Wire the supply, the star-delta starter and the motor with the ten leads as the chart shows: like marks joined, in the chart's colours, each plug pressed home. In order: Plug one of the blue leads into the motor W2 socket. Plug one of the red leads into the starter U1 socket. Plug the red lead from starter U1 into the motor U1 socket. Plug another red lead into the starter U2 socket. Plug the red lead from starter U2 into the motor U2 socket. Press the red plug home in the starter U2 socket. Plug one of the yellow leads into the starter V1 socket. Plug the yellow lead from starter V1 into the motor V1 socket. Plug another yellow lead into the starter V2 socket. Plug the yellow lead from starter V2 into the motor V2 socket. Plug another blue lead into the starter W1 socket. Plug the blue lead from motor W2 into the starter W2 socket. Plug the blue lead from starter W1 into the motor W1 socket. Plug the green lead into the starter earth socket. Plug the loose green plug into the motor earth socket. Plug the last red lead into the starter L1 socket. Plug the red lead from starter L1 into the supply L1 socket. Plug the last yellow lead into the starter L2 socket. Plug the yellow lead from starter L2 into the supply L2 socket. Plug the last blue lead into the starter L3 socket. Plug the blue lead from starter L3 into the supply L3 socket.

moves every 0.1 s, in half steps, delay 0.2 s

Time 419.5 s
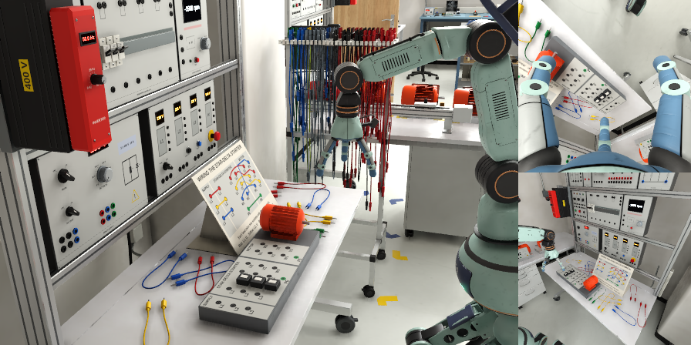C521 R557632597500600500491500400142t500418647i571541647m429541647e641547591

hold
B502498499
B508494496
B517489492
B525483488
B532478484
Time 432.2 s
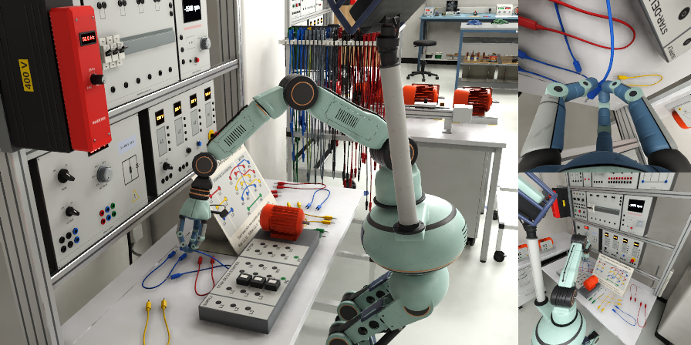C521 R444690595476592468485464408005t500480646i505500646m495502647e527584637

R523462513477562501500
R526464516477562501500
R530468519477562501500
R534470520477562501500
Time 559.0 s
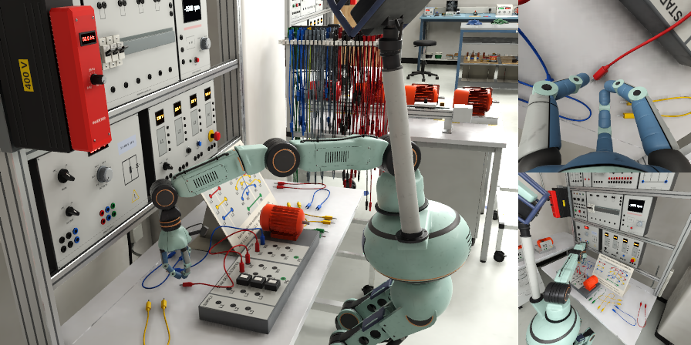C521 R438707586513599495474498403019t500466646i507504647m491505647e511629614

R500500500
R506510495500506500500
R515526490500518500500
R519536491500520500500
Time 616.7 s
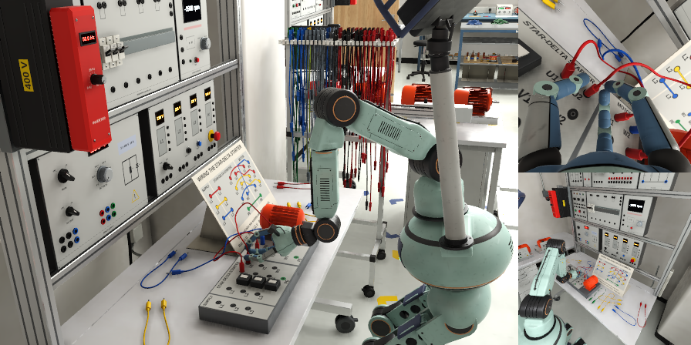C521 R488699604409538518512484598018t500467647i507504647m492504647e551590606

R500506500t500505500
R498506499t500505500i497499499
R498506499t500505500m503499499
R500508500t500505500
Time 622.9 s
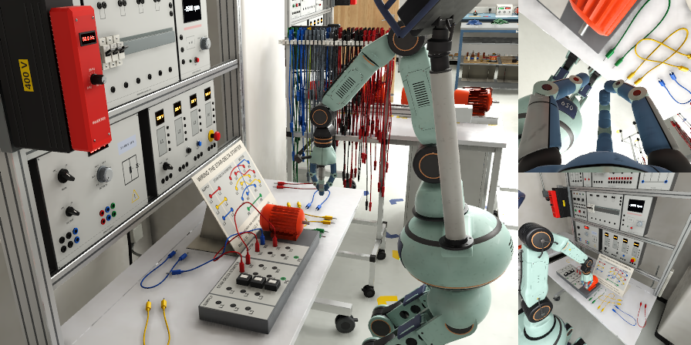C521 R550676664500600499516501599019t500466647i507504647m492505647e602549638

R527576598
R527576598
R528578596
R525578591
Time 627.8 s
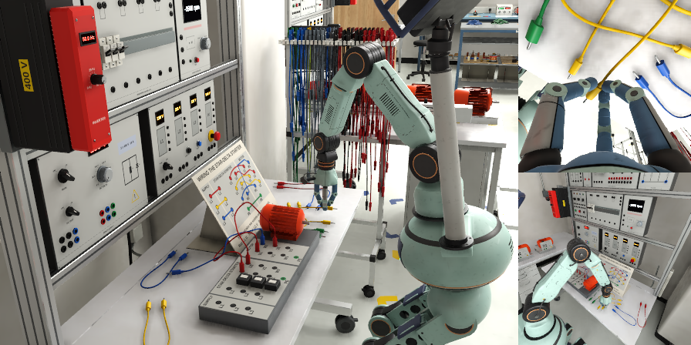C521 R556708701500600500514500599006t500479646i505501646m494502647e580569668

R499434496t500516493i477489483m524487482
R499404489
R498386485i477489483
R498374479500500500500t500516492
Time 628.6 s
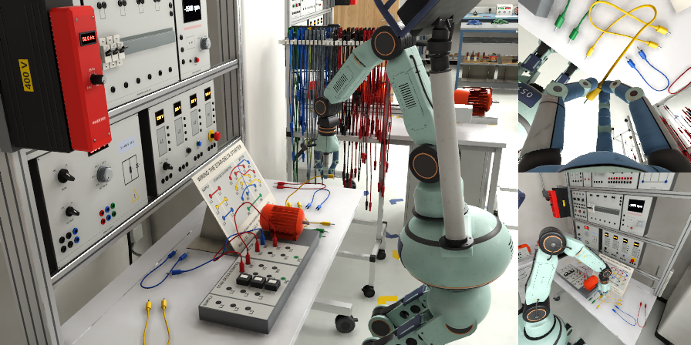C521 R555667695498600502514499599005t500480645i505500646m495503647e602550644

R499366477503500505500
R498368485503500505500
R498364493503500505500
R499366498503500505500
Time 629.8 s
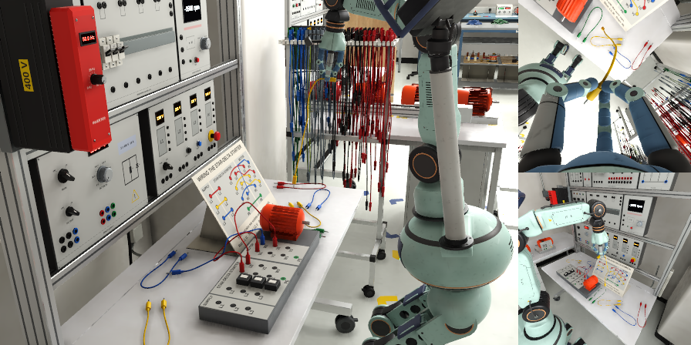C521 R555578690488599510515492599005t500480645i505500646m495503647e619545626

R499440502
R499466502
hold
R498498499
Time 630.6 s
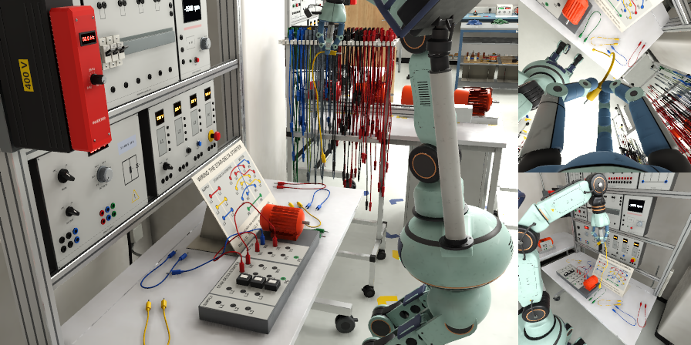C521 R554563690489599509515492599005t500480645i505500646m495503647e614546631

hold
hold
hold
hold
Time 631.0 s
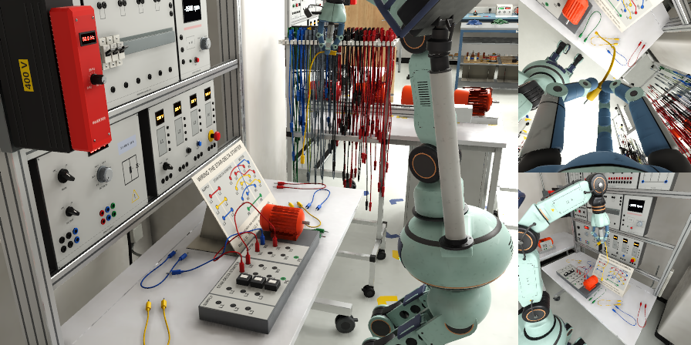C521 R554563690489599509515492599005t500480645i505500646m495503647e614546632

hold
hold
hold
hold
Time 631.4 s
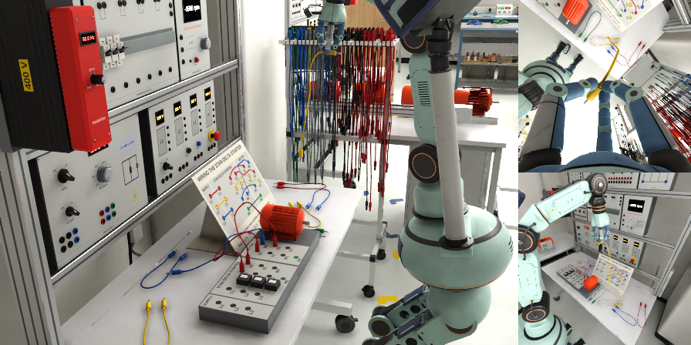C521 R554563690489599509515492599005t500480645i505500646m495503647e614546632

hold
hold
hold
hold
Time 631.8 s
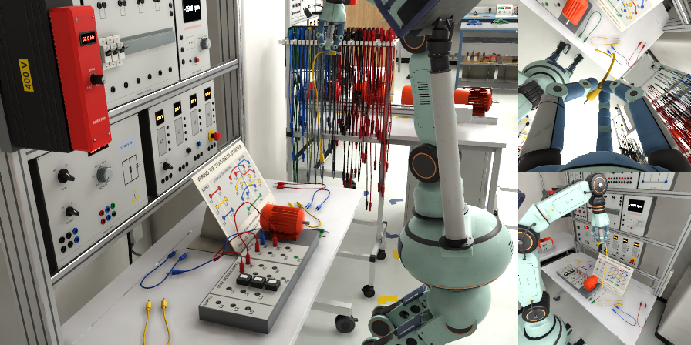C521 R554563690489599509515492599005t500480645i505500646m495503647e614546632

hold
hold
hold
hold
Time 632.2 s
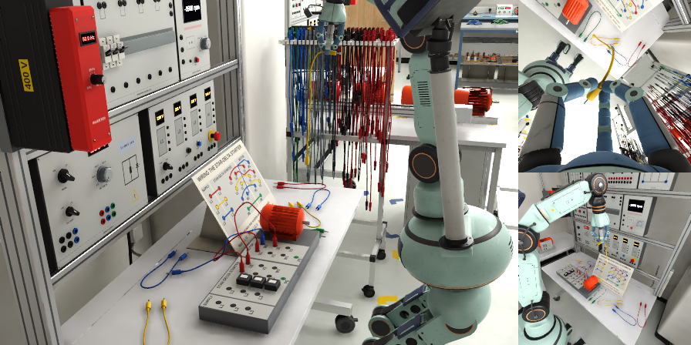C521 R554563690489599509515492599005t500480645i505500646m495503647e614546632

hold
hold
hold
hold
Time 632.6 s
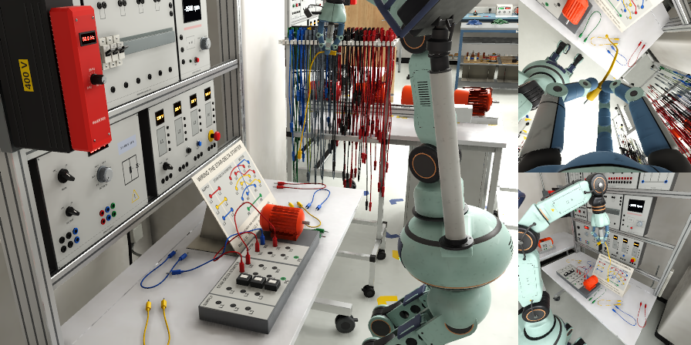C521 R554563690489599509515492599005t500480645i505500646m495503647e614546632

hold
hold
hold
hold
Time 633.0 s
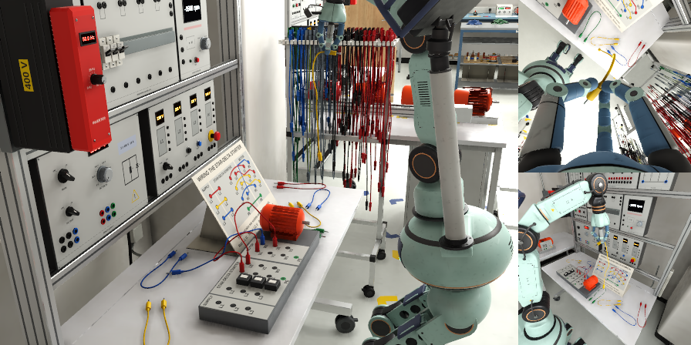C521 R554563690489599509515492599005t500480645i505500646m495503647e614546632

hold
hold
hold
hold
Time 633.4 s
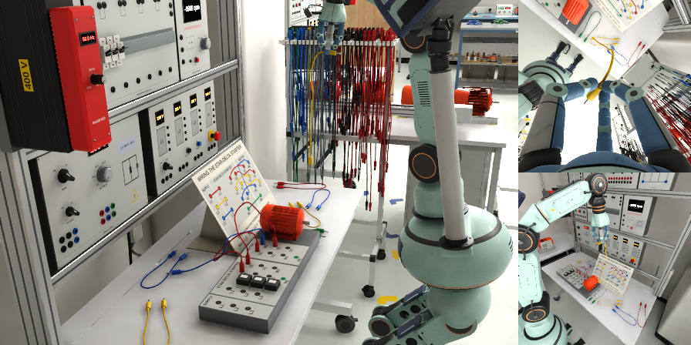C521 R554563690489599509515492599005t500480645i505500646m495503647e614546632

R499510498500496500500
R493520494500494500500
R485520487502494501500
R479514479502494501500
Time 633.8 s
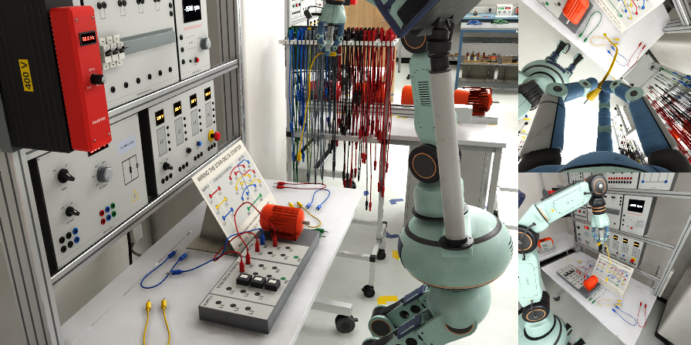C521 R554565689489599509513493599005t500480645i505500646m495503647e615546631

R470506468502492501500
R461502461501492502500
R454500453503492505500
R445500446503492505500
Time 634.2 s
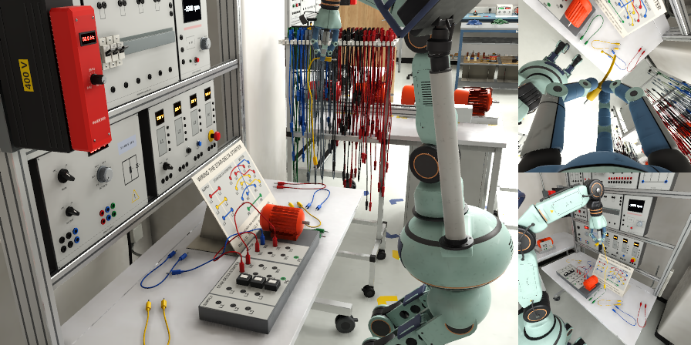C521 R547567683488599510507491599005t500480645i505500646m495503647e616545630

R437498437503490505500
R429500429502490507500
R423502421501490511500
R419500415500490515500
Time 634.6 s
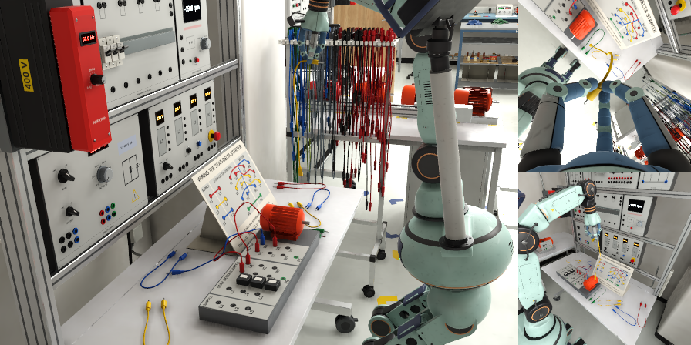C521 R534567669483598512501488599005t500480645i505500646m495503647e615546632

R414500412497490516500
R410500411497488516500
R409500414498488514500
R407502414496488513500
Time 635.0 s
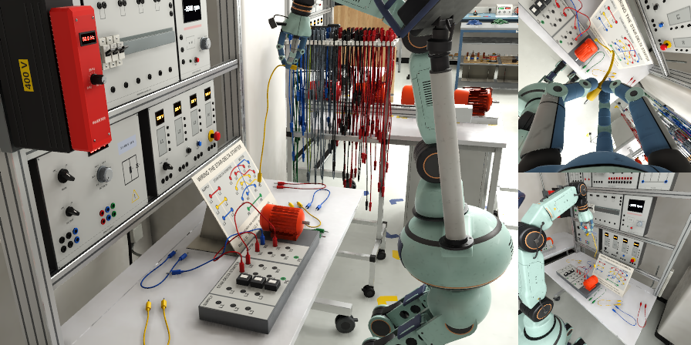C521 R515567650473596510494488599005t500480645i505500646m495503647e609547633

R404502415494488513500
R403502419494488513500
R401502420496486513500
R402502423496486513500
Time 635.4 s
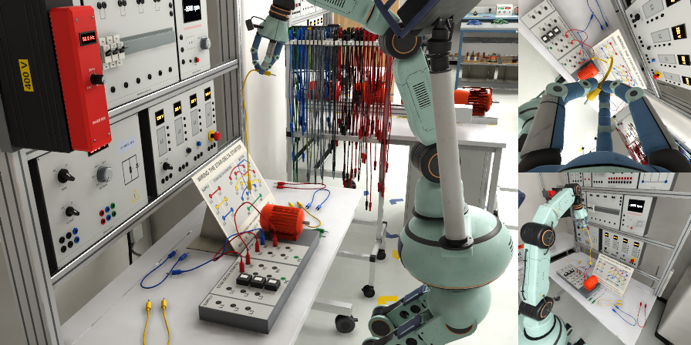C521 R498567633465594506488489599005t500480645i505500646m495503647e598550632

R415504435495490511500
R431508450495492509500
R438508456498492508500
R432526455498492508500
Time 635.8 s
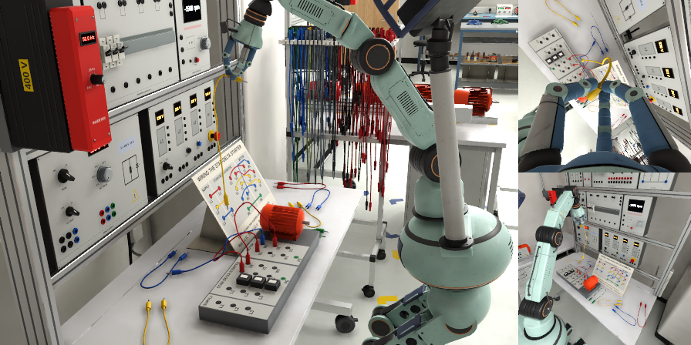C521 R478568617458591500480491598005t500480645i505500646m495503647e578560625

R420554447497490510500
R428564454497490510500
R449564468500492508500
R461564476500494508500
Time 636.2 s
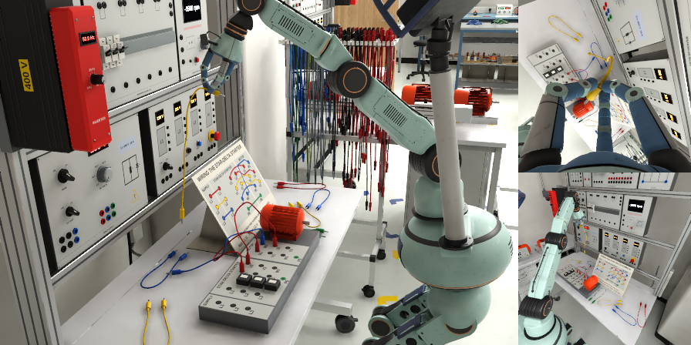C521 R463576606453588496474491596005t500480645i505500646m495503647e561574619

R459574475498494508500
R456594474498492508500
R457610475500490508500
R466612481500492508500
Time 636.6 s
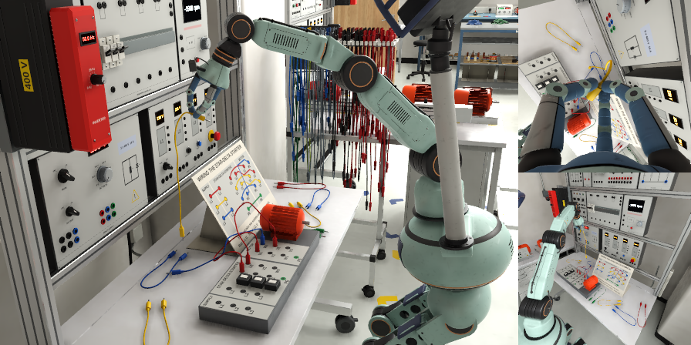C521 R454592599449586492470490595005t500480645i505500646m495503647e565570619

R476608489500494506500
R487592494500496506500
R494572498
R499544502499498502500
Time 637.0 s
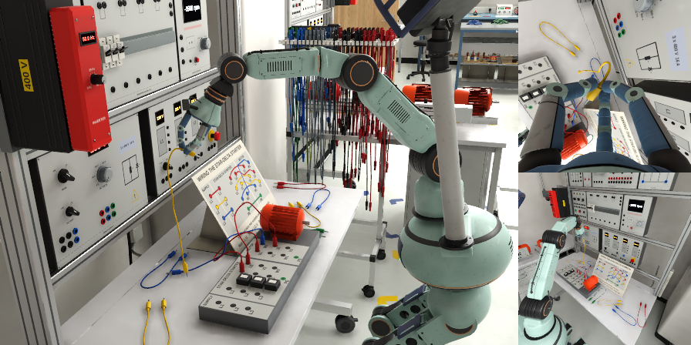C521 R446618595445583490465488593005t500480645i505500646m495503647e566569620

R499526502499498502500
hold
hold
R502500501
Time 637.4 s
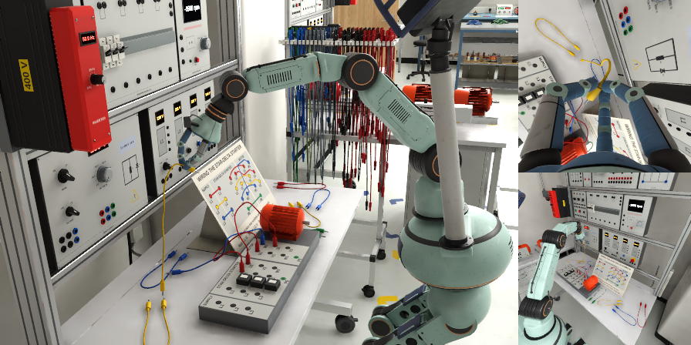C521 R446625595444582489464488593005t500480645i505500646m495503647e566569620

hold
hold
hold
hold
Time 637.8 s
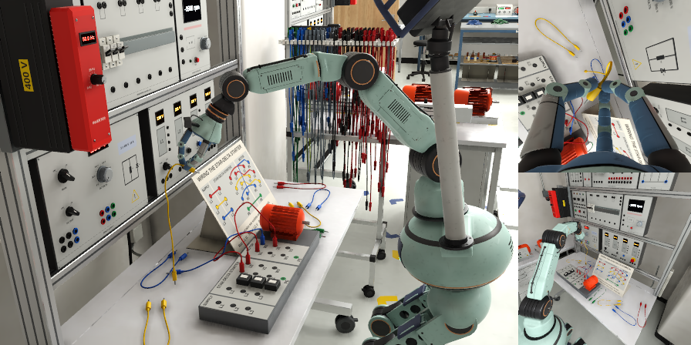C521 R446625595444582489464488593005t500480645i505500646m495503647e566569621

hold
hold
hold
hold
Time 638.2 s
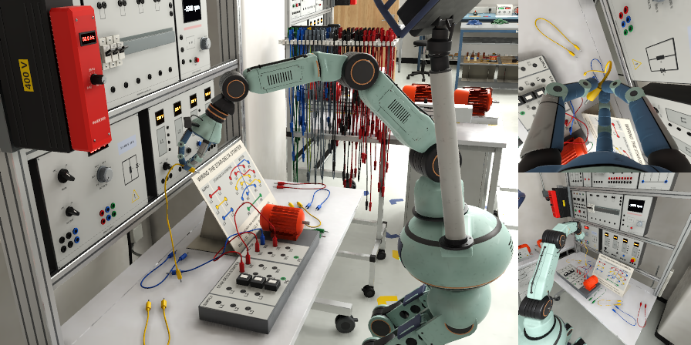C521 R446625595444582489464488593005t500480645i505500646m495503647e566569621

R526520497499500502500
R552542493498500506500
R572554490493496517500
R583564489489492530500
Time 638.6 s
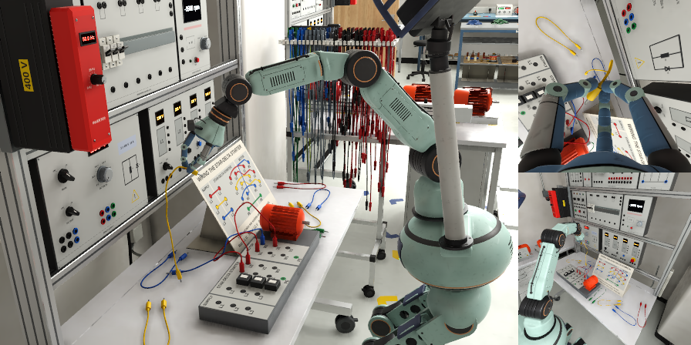C521 R450628595443581489464488593005t500480645i505500646m495503647e568567621

R584572490487492536500
R583578487487492538500
R576580489489494536500
R569582491490498533500
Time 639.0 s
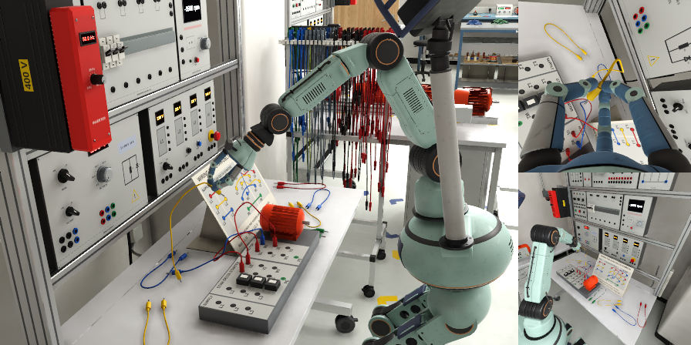C521 R467642592427565479462488592005t500480645i505500646m495503647e583556625

R564584496488500532500
R559584499491500531500
R559584499493502531500
R559586499495504532500
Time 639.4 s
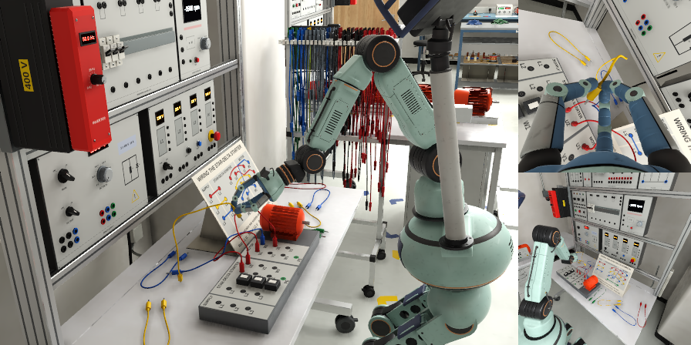C521 R482659591414543473464486592005t500480645i505500646m495503647e581558624

R556584496497504530500
R552586493499504531500
R533590489499504523500
R500592487499502510500
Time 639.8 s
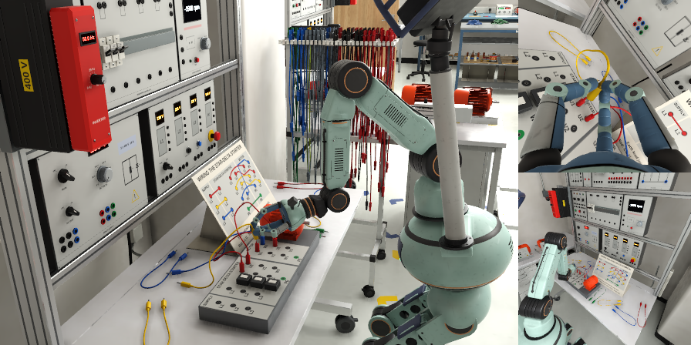C521 R494676591406521474470482594005t500480645i505500646m495503647e561574618

R481574488
R476544491
R481522494
hold
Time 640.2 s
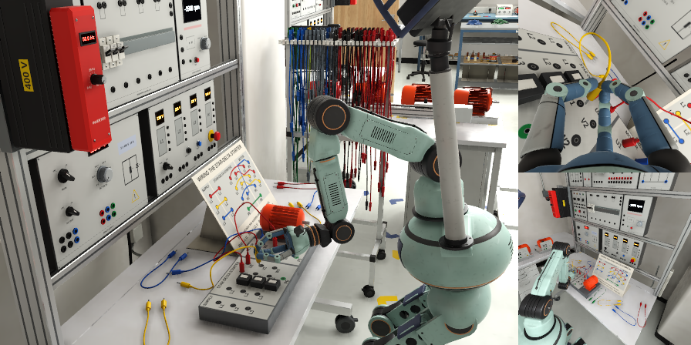C521 R494693588404514476473480594005t500480645i505500646m495503647e546597611

R498502499
hold
hold
hold
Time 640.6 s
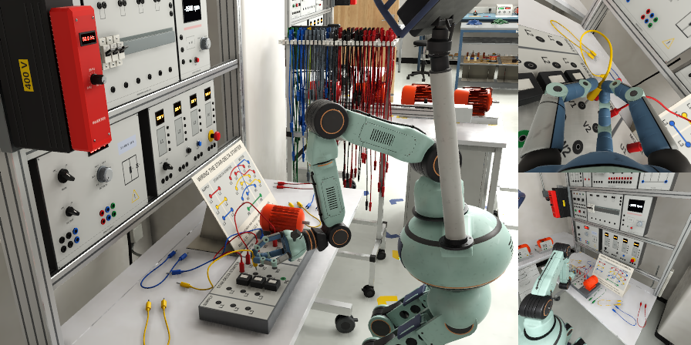C521 R493695588404514475473480594005t500480645i505500646m495503647e545600610

hold
hold
R500502500
R499508498
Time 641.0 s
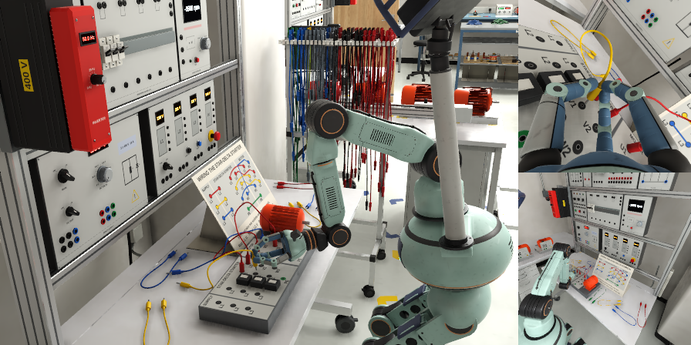C521 R492695588404514475473480594005t500480645i505500646m495503647e545600610

R499512496
R497512497
R496510501
R496506501
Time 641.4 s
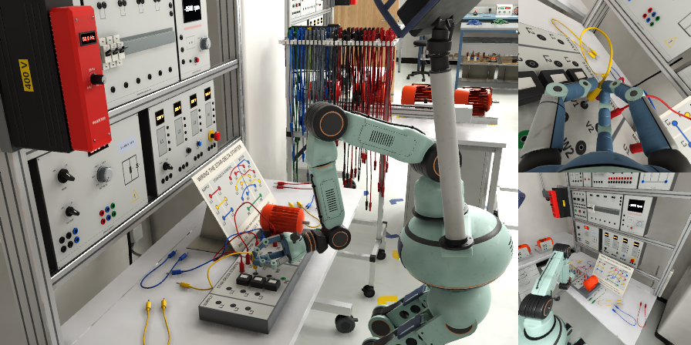C521 R492697587404514475473480594005t500480645i505500646m495503647e544602610

R496504501
R499504502
R502504501
hold
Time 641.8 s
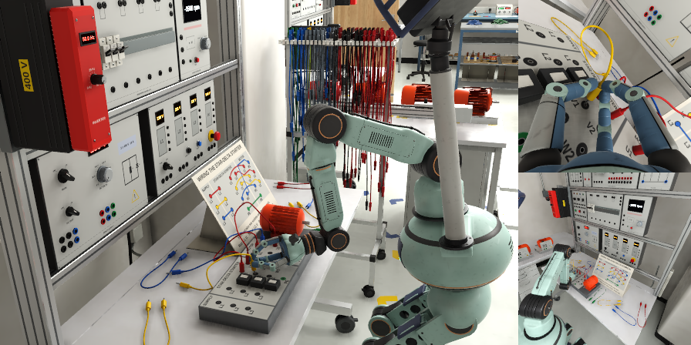C521 R491698588404514475473480594005t500480645i505500646m495503647e543603610

hold
hold
Rt500512495i480492487m520489486
Rt500510496i483493489m517490488
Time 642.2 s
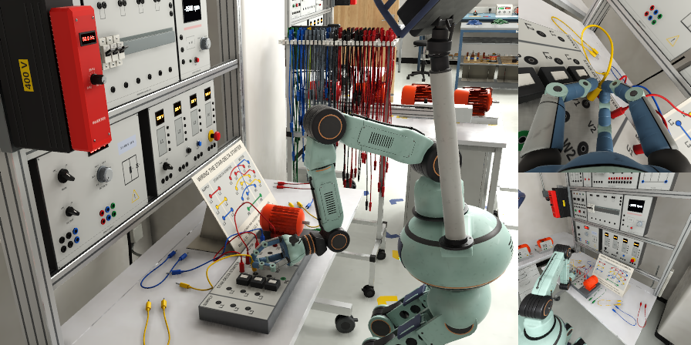C521 R492698588404514475473480594005t500480645i505500646m495503647e543604610

hold
hold
R500502500t500515493i478490484m522487483
R499504502t500516492i477490483m523487482
